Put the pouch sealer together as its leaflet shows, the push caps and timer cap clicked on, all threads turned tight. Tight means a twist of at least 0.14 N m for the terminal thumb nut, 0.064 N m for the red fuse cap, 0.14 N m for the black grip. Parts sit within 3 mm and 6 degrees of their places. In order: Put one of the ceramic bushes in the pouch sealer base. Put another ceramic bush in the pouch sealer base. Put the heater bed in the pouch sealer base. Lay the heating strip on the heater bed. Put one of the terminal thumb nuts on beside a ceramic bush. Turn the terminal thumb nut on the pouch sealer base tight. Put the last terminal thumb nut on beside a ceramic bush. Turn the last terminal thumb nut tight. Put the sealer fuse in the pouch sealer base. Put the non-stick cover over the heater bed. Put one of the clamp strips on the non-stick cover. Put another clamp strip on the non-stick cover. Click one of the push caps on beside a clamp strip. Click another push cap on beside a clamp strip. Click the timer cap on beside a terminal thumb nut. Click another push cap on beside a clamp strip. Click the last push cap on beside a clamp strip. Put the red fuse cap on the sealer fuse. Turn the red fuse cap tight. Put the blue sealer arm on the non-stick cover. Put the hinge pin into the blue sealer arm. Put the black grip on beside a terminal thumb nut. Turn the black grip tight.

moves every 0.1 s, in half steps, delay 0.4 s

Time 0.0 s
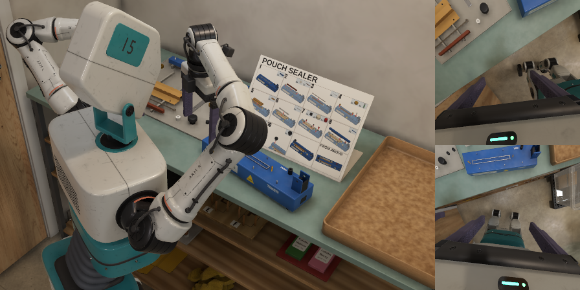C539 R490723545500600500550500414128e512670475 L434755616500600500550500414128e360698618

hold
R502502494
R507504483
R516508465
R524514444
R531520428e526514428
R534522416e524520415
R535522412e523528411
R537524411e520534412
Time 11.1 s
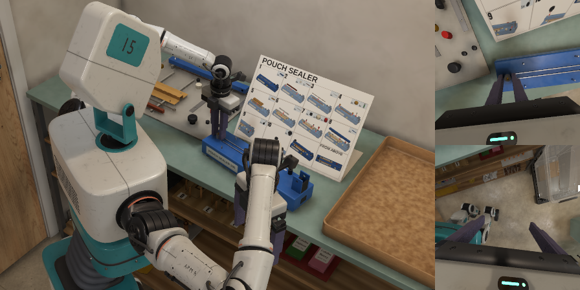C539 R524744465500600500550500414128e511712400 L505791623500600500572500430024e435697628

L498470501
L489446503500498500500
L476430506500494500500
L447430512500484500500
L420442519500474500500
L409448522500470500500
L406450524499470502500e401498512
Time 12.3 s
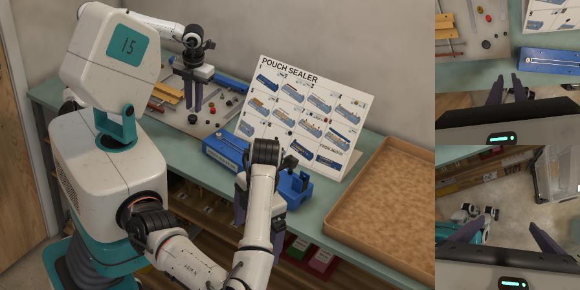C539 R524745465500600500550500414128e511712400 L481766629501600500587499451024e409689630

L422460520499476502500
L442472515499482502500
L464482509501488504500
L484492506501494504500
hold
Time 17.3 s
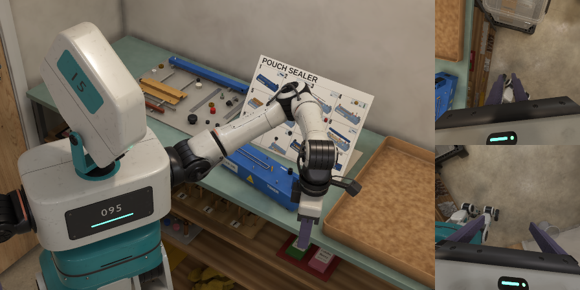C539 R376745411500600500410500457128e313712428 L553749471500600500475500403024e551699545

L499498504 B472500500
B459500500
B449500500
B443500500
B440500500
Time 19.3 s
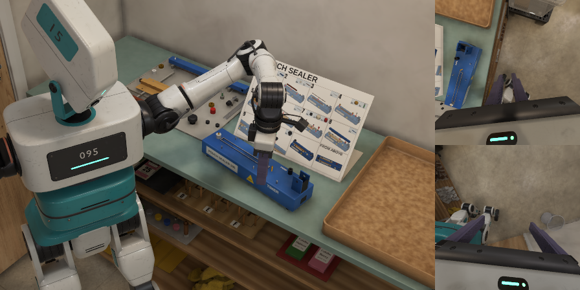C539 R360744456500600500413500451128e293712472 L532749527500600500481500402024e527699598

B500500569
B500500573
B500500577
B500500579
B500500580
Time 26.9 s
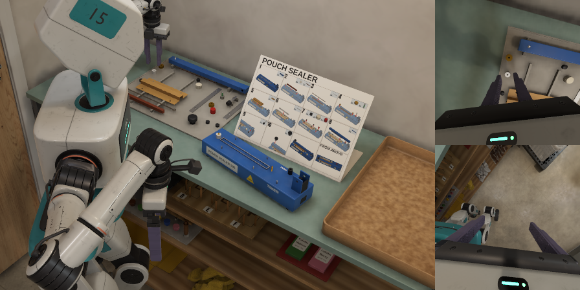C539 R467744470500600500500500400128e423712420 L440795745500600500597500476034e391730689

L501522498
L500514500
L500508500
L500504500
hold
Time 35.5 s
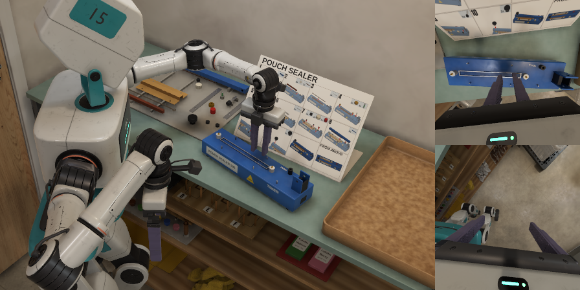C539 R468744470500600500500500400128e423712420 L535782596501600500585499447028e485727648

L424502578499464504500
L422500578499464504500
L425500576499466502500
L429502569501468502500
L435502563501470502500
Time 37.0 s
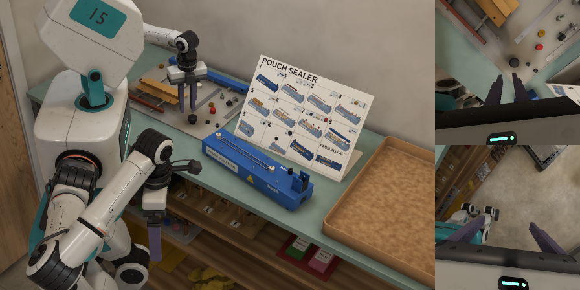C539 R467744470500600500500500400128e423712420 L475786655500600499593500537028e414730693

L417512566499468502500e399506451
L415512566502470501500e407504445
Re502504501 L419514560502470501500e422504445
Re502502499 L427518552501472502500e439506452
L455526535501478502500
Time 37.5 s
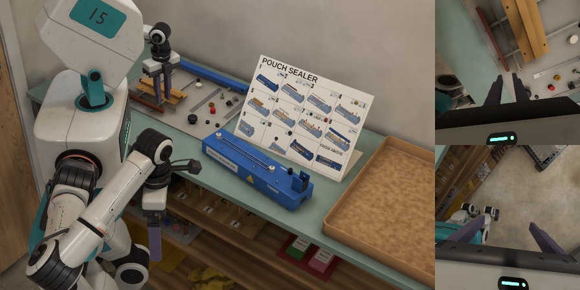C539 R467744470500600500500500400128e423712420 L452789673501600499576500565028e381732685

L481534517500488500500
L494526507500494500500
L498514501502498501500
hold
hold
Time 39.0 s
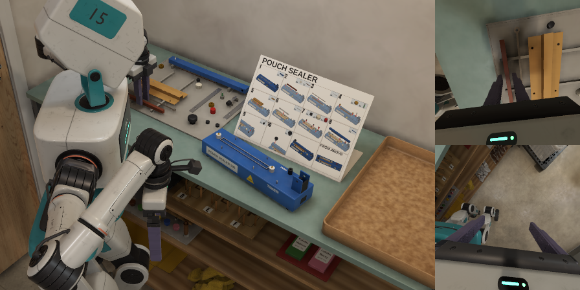C539 R467744470500600500500500400128e424712420 L434802687500600500557500582028e361734670

L500500500500500500480
hold
hold
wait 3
L500498500
L500488500500500500496e502506501
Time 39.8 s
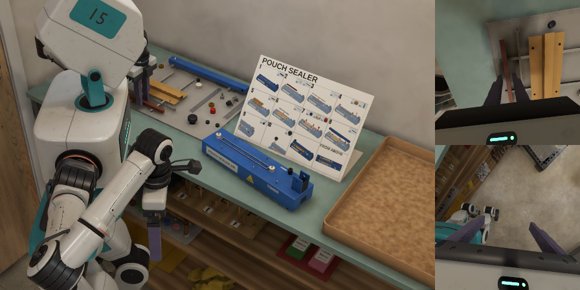C539 R467744470500600500500500400128e424712420 L434803687500600500557500582022e361734670

L502472499500500500504e505502504
L511450491e510496509
L525436478499502502500e525492524
L551452460497504503500e552488546
L573476441496504505500e579490560
L583484432497504503500e597492562
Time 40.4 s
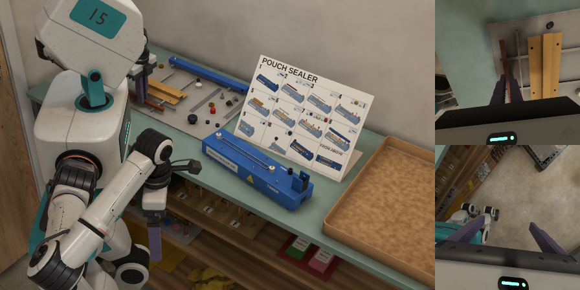C539 R467745470500600500500500400128e424712420 L434800687500600500557500582011e361734670

L584484430496504501500e603492556
L582484430495504503500e609498549
L582480431495504503500
L582480431496504501500
L580480429498504501500
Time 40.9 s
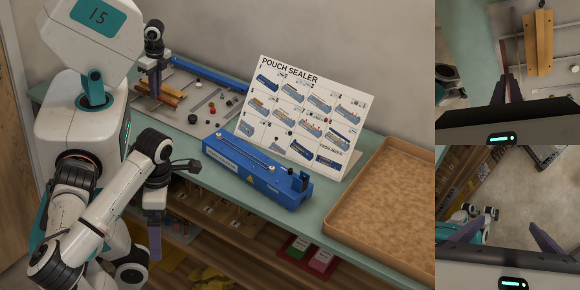C539 R468744470500600500500500400128e424712420 L450788674497600499559503580011e377731683

L581482427498504501500
L581486427496504501500
L579492427495504503500
L579496427495504503500
L579498427496504501500
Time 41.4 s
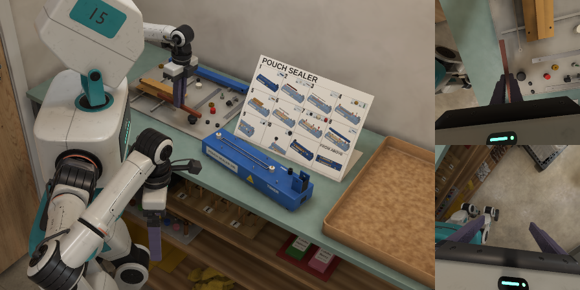C539 R467744470500600500500500400128e424712420 L472783655494600496562507578011e411730692

L577498424496504501500e599492457
L577498424498506501500e599492449
L577498424498504501500e593498443
L577500424496504501500e584498438
L577500424496504499500
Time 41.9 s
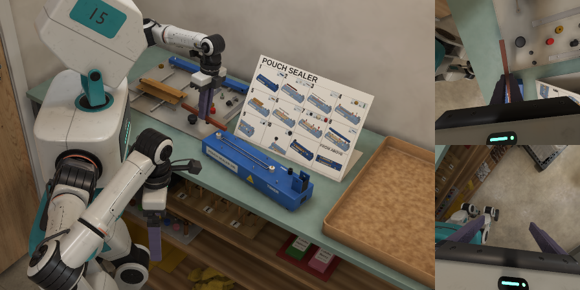C539 R468744470500600500500500400128e424712420 L494781635491599492565512575011e444730687

L573500425496504499500
L566506433
L545520457498502499500
L522530479498502499500
L507526496
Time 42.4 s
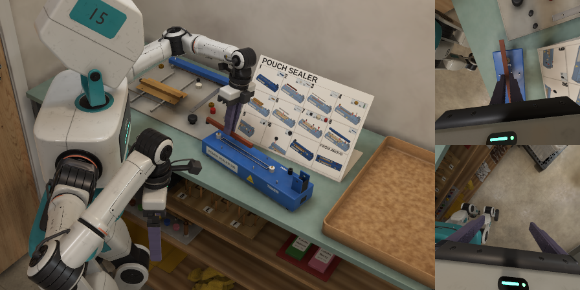C539 R467745470500600500500500400128e424712420 L515781614487599490567516572011e469729670

L502516501
L499510502
L499510502
hold
hold
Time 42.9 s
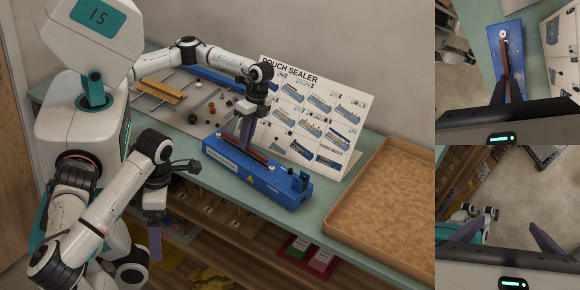C539 R468744470500600500500500400128e424712420 L525786603486598489569518571011e479730659

hold
L500504500
L500508500
L500508500
L502508501
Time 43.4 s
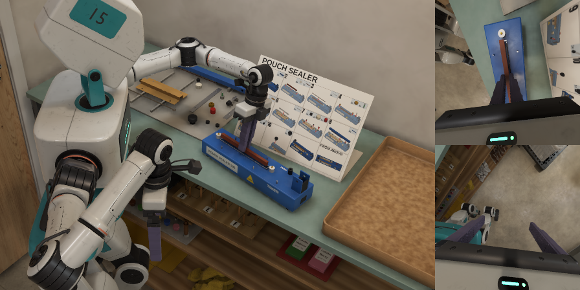C539 R467744470500600500500500400128e424712420 L525788603487598489569518570011e478731660

L506506502
L508502500501500498500
L505502497509500490500
L502502499516500480500
L500504500516500482500
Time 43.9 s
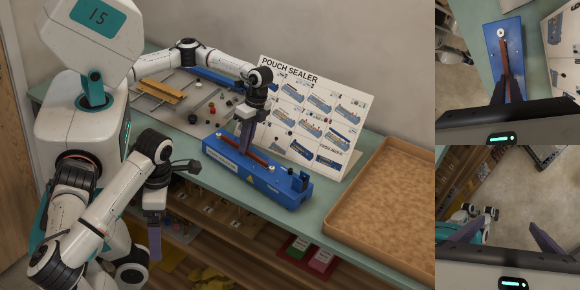C539 R467744470500600500500500400128e424712420 L526790603487598488569518570011e478732660

L498506499510500488500
L498506499
L500502500501500498500
hold
hold
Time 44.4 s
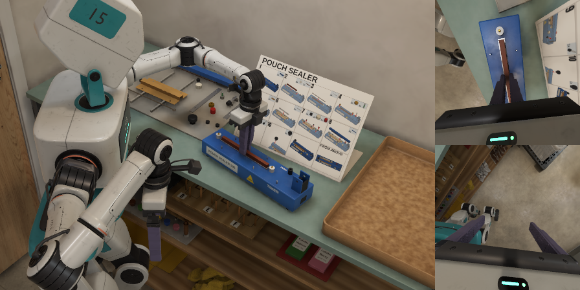C539 R467744470500600500500500400128e424712420 L526791603498600498570502571011e478731660

L500502500500500500510
L500502500500500500507
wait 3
L499502502
hold
hold
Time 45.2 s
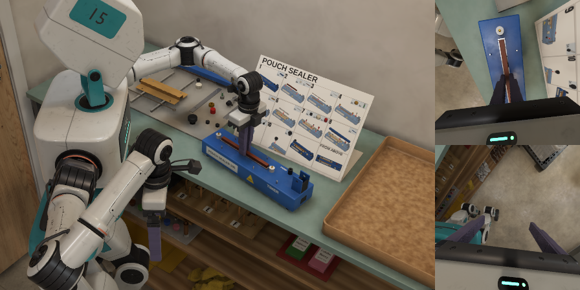C539 R467744470500600500500500400128e424712420 L526791603500600500570500571016e478731660

L499490502
L497476503
L488458513
L473452528500498500500
L452470551500496500500
L436494571
L428504579500496500500
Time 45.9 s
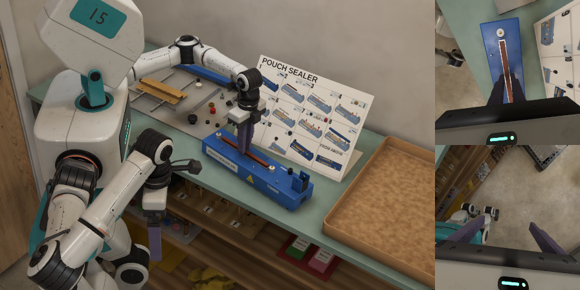C539 R468744470500600500500500400128e424712420 L525787603500600500570500571018e478730661

L426506579
L426504577501496502500
L428502578501496502500
L428504579499496502500
L428508579499496502500
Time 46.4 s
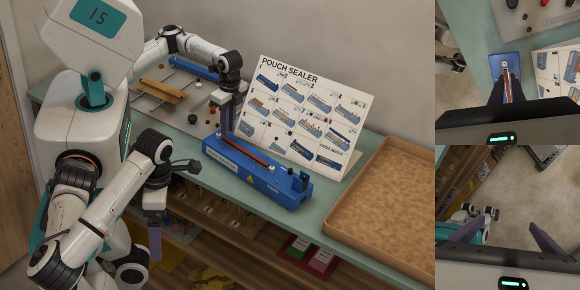C539 R467744470500600500500500400128e424712420 L510783620501600500568500574018e464729675

L428512578501496502500
L428516578501496502500
L428516578499496502500
L428516578499496502500
Re502500501 L428516578501496502500e388504493
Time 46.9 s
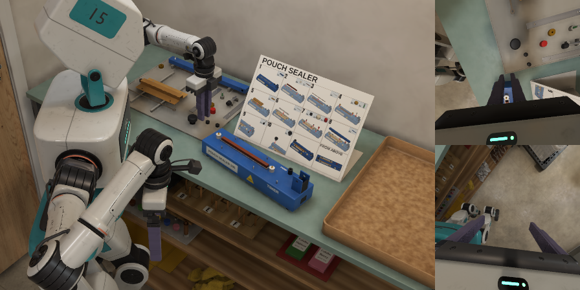C539 R467744470500600500500500400128e424712420 L490784642501600499565500576018e436730690

L430514578502496501500e392508484
L430514578502496501500e396504477
L428516578501494502500e402500471
L428516578e412500467
L430516578500496500500e420502465
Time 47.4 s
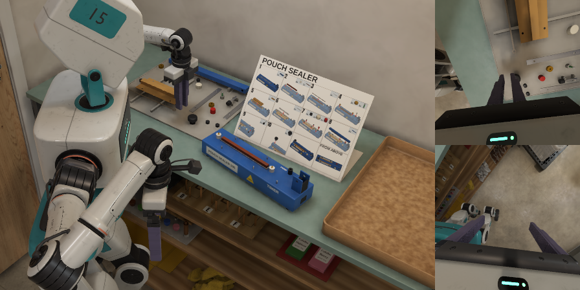C539 R467744470500600500500500400128e424712420 L470788663500600499562500578018e404730692

L434520573500496500500e433502465
L441526562e448502471
L461530541502498501500e469500483
L484534518e489500495
L496526505e498500501
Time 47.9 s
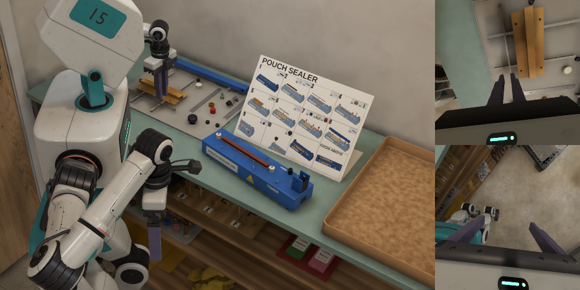C539 R467744470500600500500500400128e424712420 L451793685501600499559501581018e377731683

L500514500e502504499
hold
L500502500
hold
hold
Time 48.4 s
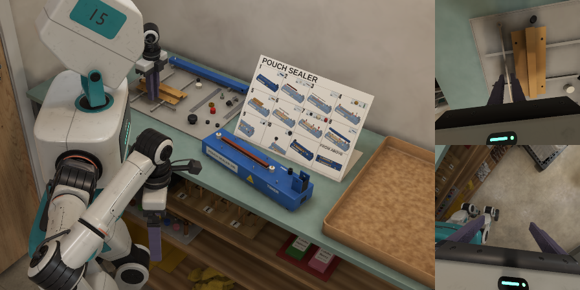C539 R468744470500600500500500400128e424712420 L444801692500600499558500582018e370732678

L500500500500500500503
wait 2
L502506501
L502512499
L502514499
L501512498
L500510500
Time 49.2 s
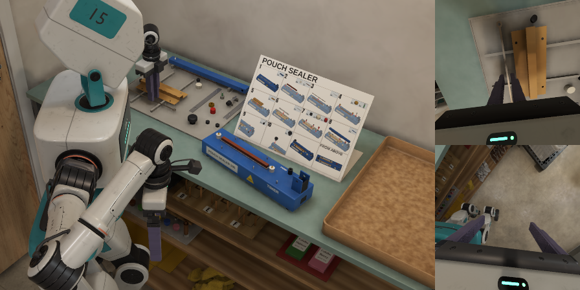C539 R467744470500600500500500400128e424712420 L444801692500600500558500582019e370732678

L500508500
hold
hold
hold
L500500500500498500479
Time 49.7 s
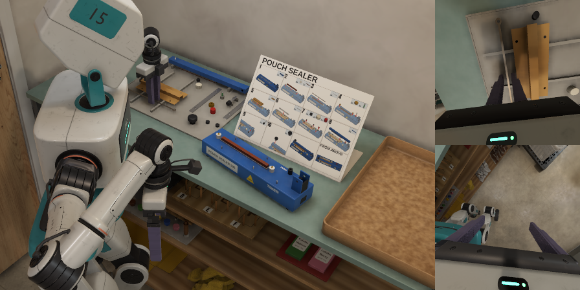C539 R467744470500600500500500400128e424712420 L444804692500600500558500582021e370732678

hold
hold
hold
hold
hold
L500492500
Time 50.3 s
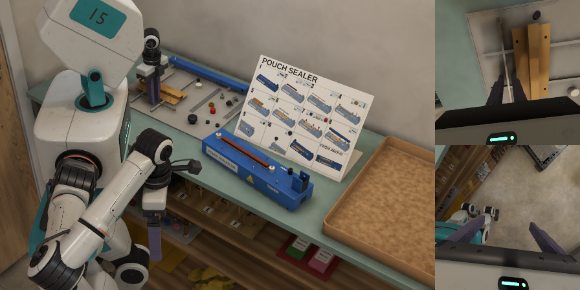C539 R467744470500600500500500400128e424712420 L444805692500600500557500582018e370732678

L500478500
L504460495
L513438485500502500500e512502508
L533436466
L556458441499504502500
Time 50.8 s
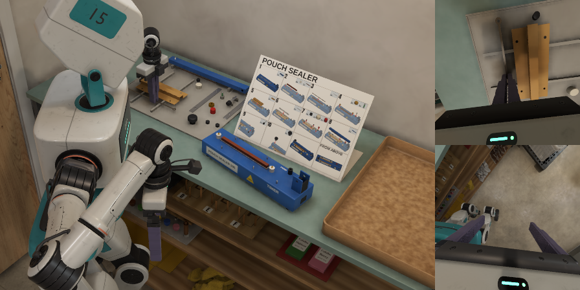C539 R467744470500600500500500400128e424712420 L444803692500600500557500582004e370732678

L571474424499504502500
L575478419500504500500
L573476419498504499500
L572474421498504499500
L574476421498504499500
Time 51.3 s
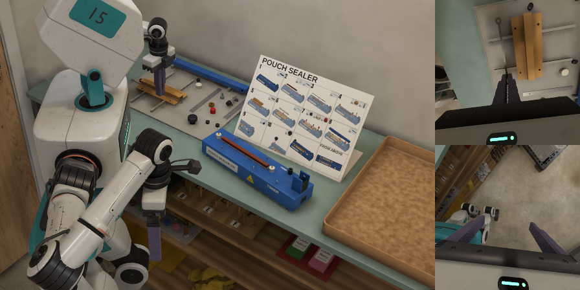C539 R467744470500600500500500400128e424712419 L453790682500600500559500581004e377731682

L575482419500504500500
L575488419500504500500
L575492419499504498500
L575494419499506498500
Re500502500 L575494419e615496474
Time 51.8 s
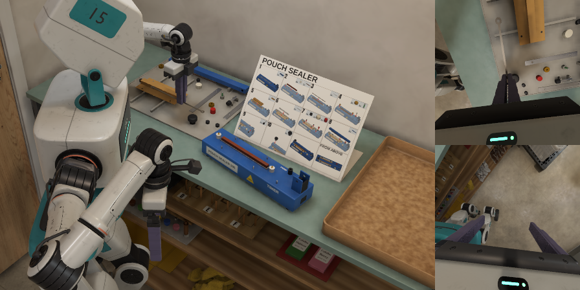C539 R467744470500600500500500400128e424712419 L474783660499600500562500579004e404730692

L575496419498504499500
L575494419499504498500
L575496417501504498500
L575496419501504498500
L575494419499504498500
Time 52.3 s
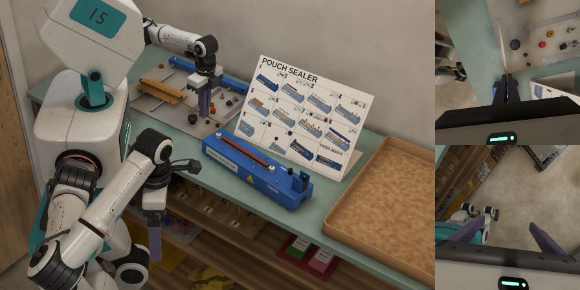C539 R468745470500600500500500400128e424712420 L494781638499600500565500576004e438730689

L575494419499504498500
L574496421499504498500
L571500424501504498500
L557510439501504498500e544494440
L535524464499504498500e522500467
